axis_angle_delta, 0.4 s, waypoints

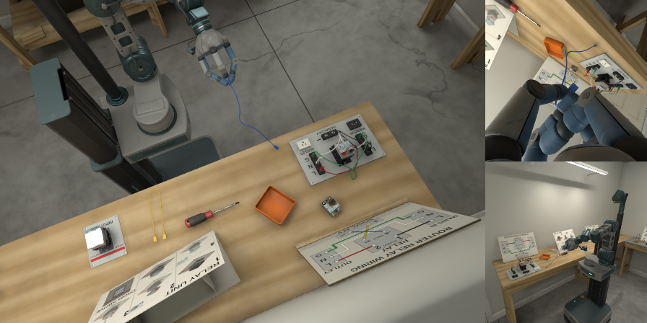R 340 -102 1127, 10 -79 -61, 99 0 16, 0, tips 0 -9 157, -23 0 98, 0 10 155, 12 0 135. Base. Camera 201 -740 1996, 8 38 -92, 92 -38 -7

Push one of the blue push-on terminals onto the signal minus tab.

position: 1.2 1.9 0.0; rotation: -0.83 -0.27 -0.48 2.7; gripper: 0.0; thumb: 0.0 1.1 -0.6; index: -0.1 0.0 0.1; middle: 0.0 -1.2 -0.7; ring: 0.2 0.0 -0.1
base: 0.0 0.0 0.0
